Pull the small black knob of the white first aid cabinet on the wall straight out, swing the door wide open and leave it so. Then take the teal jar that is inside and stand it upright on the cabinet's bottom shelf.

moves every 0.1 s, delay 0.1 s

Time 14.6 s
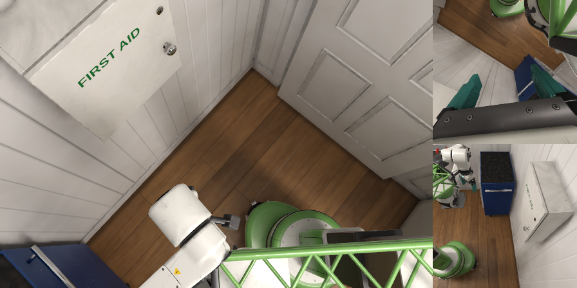C576 R488699254500600500506500400094e448684193

hold
R508501503498500497500
R520504509496499493500e500494514
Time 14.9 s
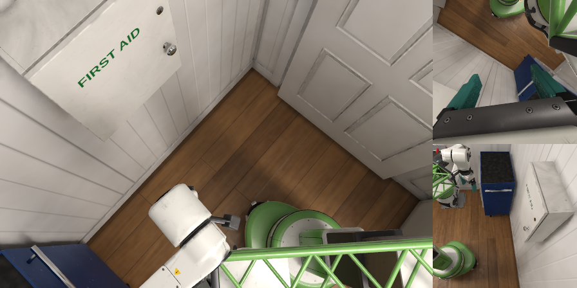C576 R488699254500600500506500400094e448684193

R532506514493499489500e492497532
R540506516491499487500e487501547
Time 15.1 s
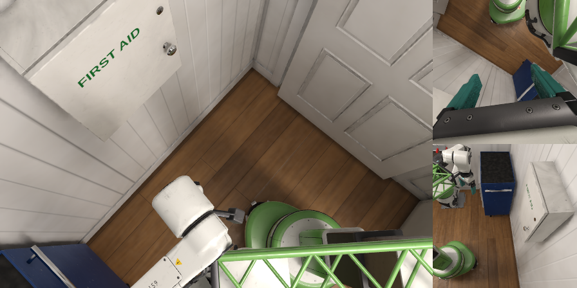C576 R493701257506600496507496400094e448682195

R544506516488499486500e488502555
R545505514485499487500e490506562
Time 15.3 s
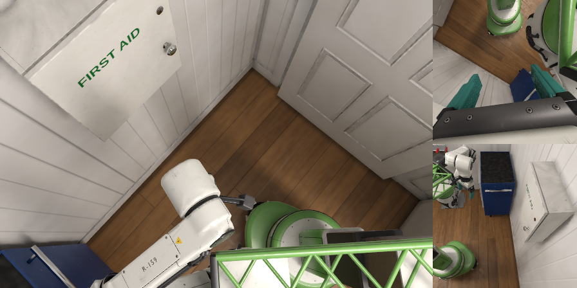C576 R502702260516598489507487401094e445682205

R546502511482500488500e493510570
R546499507478501489500e499514576
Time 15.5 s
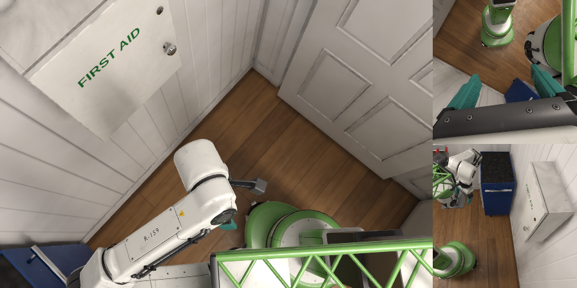C576 R512703263525594477506475403094e443683218

R542496503475502492500e505516575
R535494499474504495500e511518570
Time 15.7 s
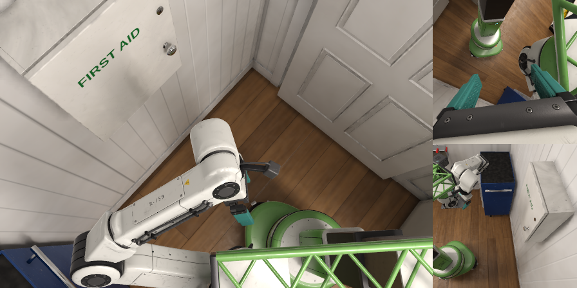C576 R522703264532587461502458409094e443686234

R526491496475506497500e514521564
R519489493475508499500e515525559
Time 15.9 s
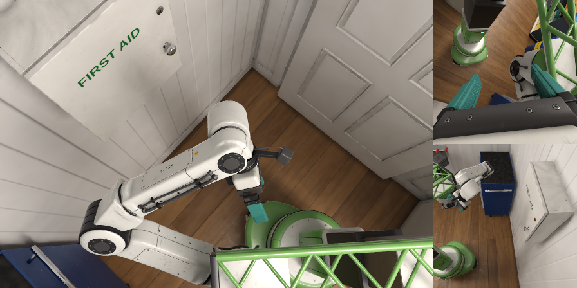C576 R528701264532576444498442419094e445689250

R513487491475509501500e517527554
R508486491475510502500e517527546
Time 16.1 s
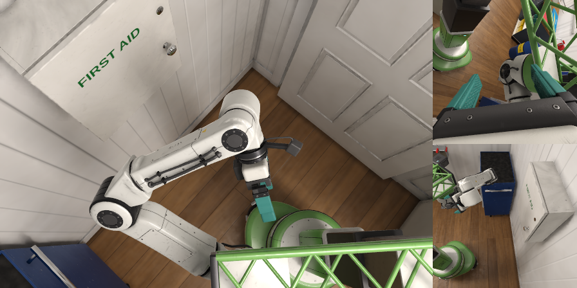C576 R532699262529564429493428431094e448694263

R502485491475511502500e516521535
R498485491476512502500e514515525
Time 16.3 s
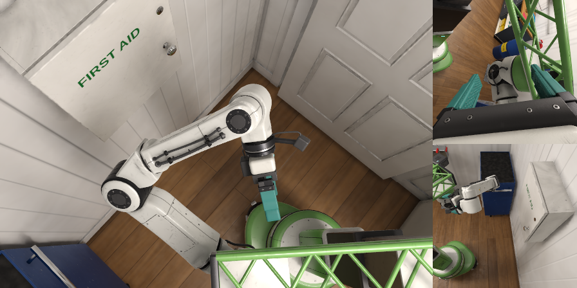C576 R533696260522550416489416447094e452700273

R495485493477513502500e513521525
R491484494477514503500e514528527
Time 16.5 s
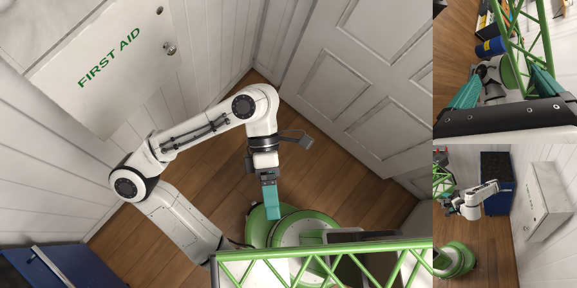C576 R533692259513535407487408463094e455703279

R487484497477515503500e514535527
R483485499478516502500e515544527
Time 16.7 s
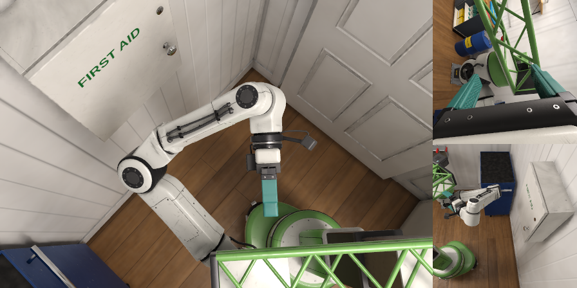C576 R530689257502519402486403481094e458709284

R480487503479517501500e519551527
R477488508480518501500e520554523
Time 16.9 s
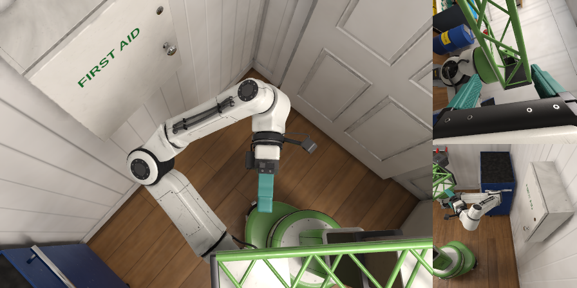C576 R527686257490502401486401499094e461718290

R473490513482520501500
R470492519484521501500e527554517
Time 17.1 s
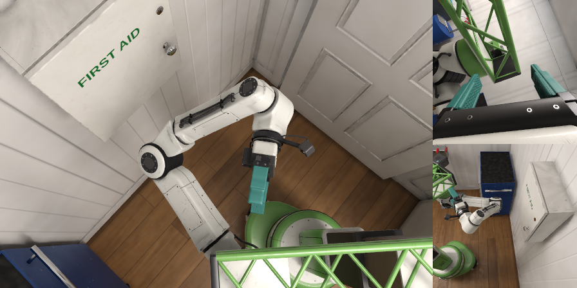C576 R521683259476488404487402515094e465730295

R468495526486523500500e537563518
R467500533488525499500e542561514
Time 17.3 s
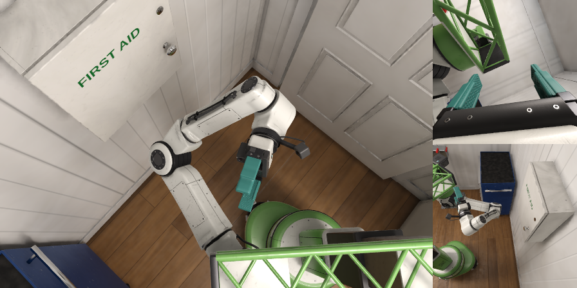C576 R514682264461478411491404528094e470740299

R467504539491525498500e544554509
R467508545494526497500e547549506
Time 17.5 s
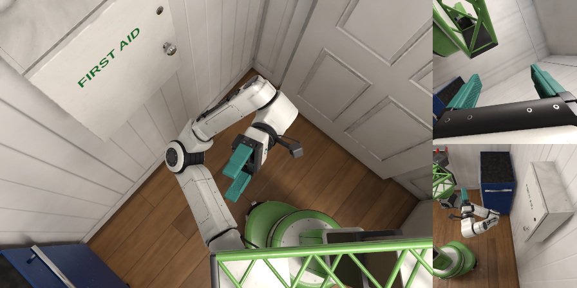C576 R507682271445471422496407537094e479753302

R468512550498527496500e549544503
R471515552500527496500e552535501
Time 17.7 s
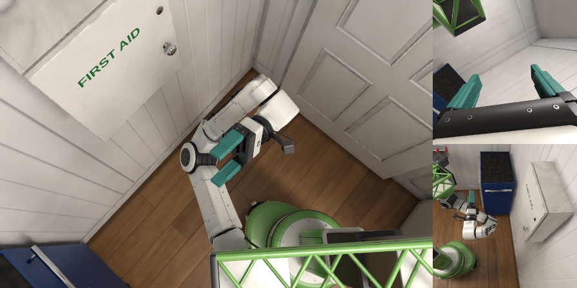C576 R500684281430470435501408540094e488764303

R474517555502527495500e552532498
R476520557504527495500e554529495
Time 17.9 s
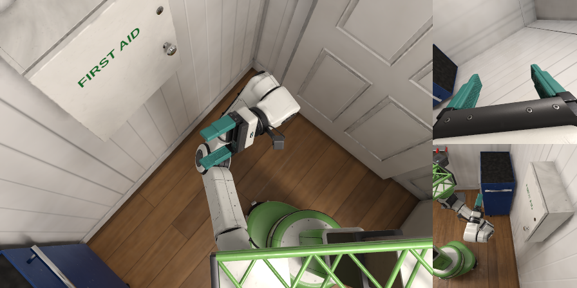C576 R493688293418473449506408539094e499772304

R479521558506526495500e544521494
R482523559506526494500
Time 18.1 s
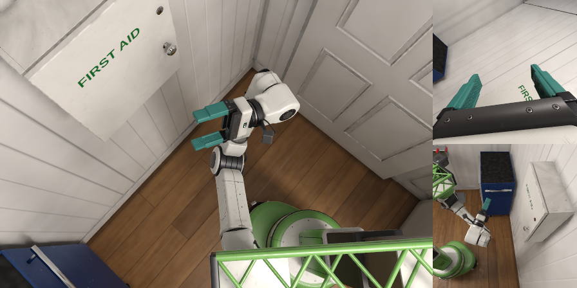C576 R488692305409478466510406534094e510778303

R485523560507526494500
R488524560508525494500
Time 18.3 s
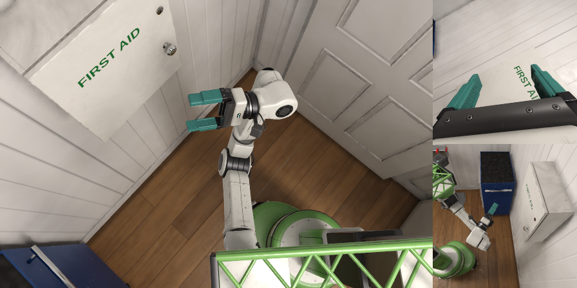C576 R484697318403483483512404527094e517781302

R490525560509525493500
R493527561509525493500
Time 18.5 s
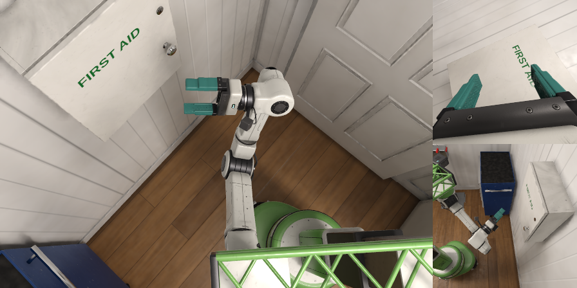C576 R482703331401488500512402519094e519783301

R496527560508525492500
R499528558508524492500
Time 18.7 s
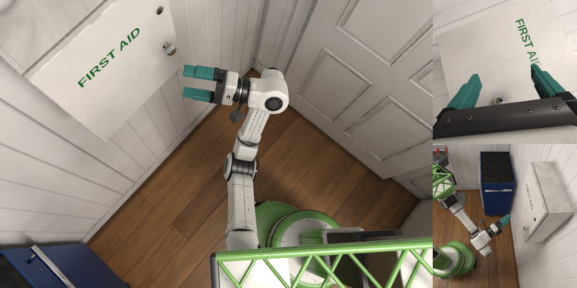C576 R481709344402493517509401510094e521786299

R502525549507520493500e500509494
R502519537504515494500
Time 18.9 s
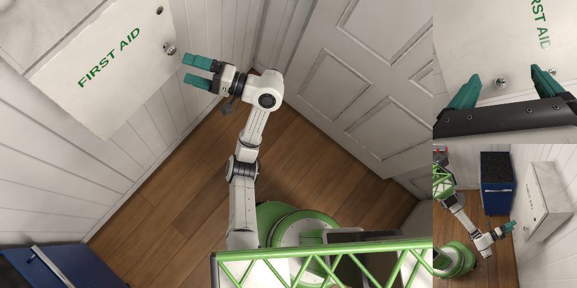C576 R481715356406497533504400503094e523788298

R501510522502510496500
hold
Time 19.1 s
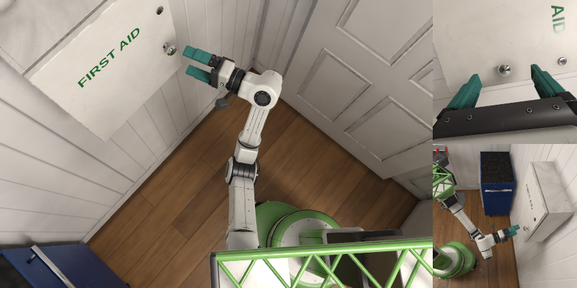C576 R481719363409500542500400501094e522790297

R500499501
hold
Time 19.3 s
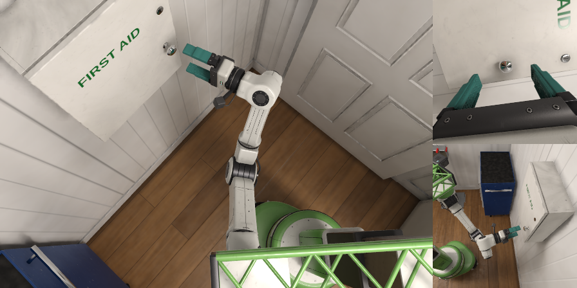C576 R481720364410500544500400500094e523790296

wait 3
R499498499
hold
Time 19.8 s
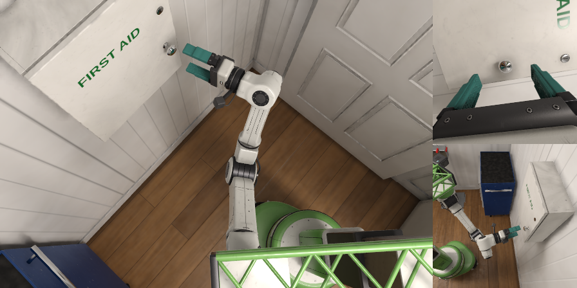C576 R481720364410500544500400500094e523790296

hold
R499500501500500500460
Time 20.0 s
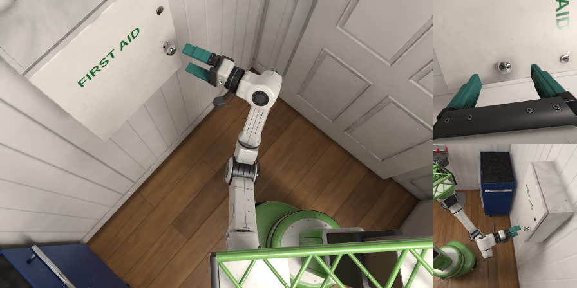C576 R481719364410500544500400500094e523790296

R492500505500502500460
R484499509501504500460
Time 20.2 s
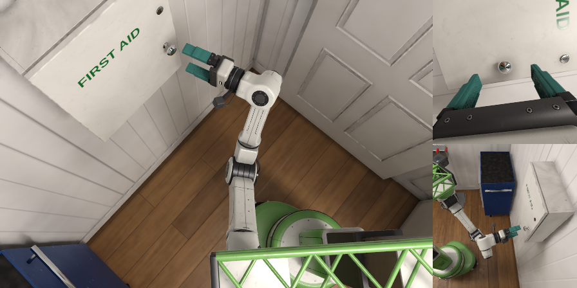C576 R481719364410500544500400500094e522790297

R479499511501504500500
R479500512500503500460
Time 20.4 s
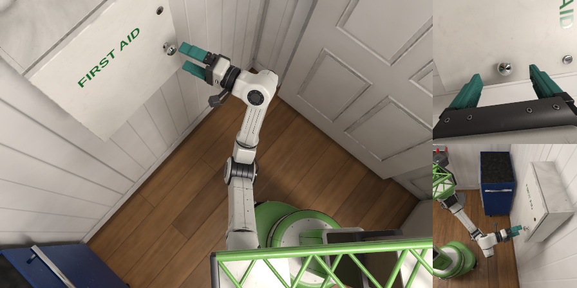C576 R477719366411500546500400500084e521790296

R480500512500501500460
R484499510500500501460
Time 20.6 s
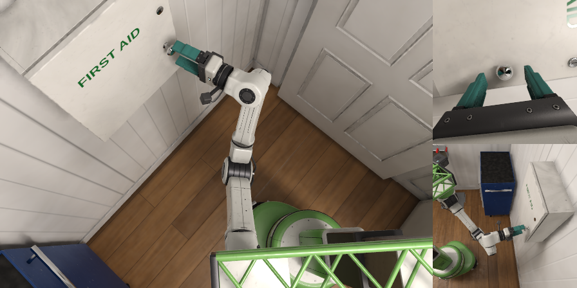C576 R473719369412500548500400500066e519789297

R491499505500500501461
hold
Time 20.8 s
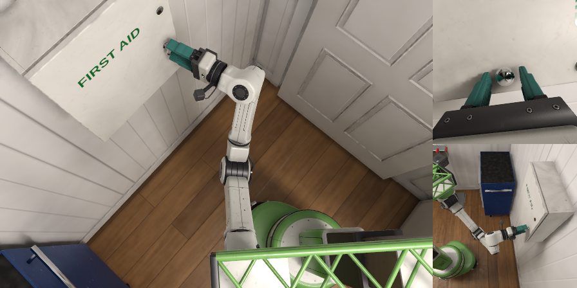C576 R469719371412500548500400500048e517788297

R500500500
hold
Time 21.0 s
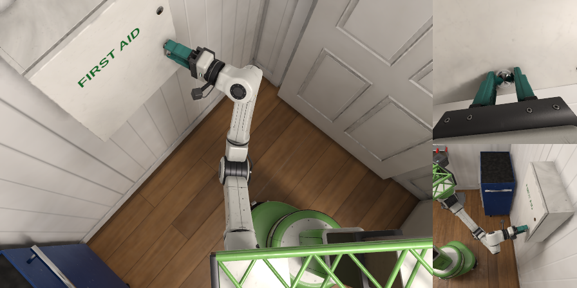C576 R468719371412500548500400500033e517788297

hold
R501499499
R505499495
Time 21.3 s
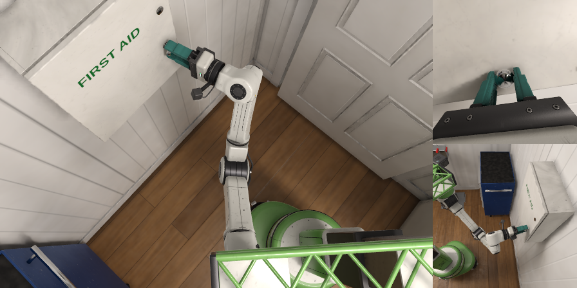C576 R468719371412500548500400500033e517788297

R509499490
R513499484500499500500
